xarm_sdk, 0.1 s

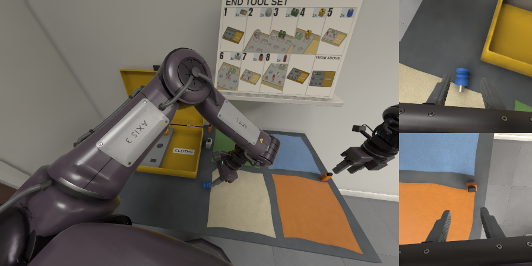R 589 -400 133, 0 0 -100, 38 -92 0, 50. L 397 81 72, -25 47 -84, 88 47 1, 50. Base. Head 22 45. Camera 132 27 608, 65 27 -71, 37 -93 0
right.set_servo_cartesian([589.2, -400.2, 132.8, 180.0, -0.2, 22.5])
right.set_gripper_position(386)
left.set_servo_cartesian([397.1, 80.7, 72.1, 179.7, -32.4, 118.5])
left.set_gripper_position(388)
base.move(0.0, 0.0, 0.0)
head.move(21.9, 44.9)

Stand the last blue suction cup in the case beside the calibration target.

right.set_servo_cartesian([589.2, -399.8, 132.7, 179.9, -0.2, 22.5])
left.set_servo_cartesian([394.3, 76.5, 65.4, 180.0, -34.5, 118.3])
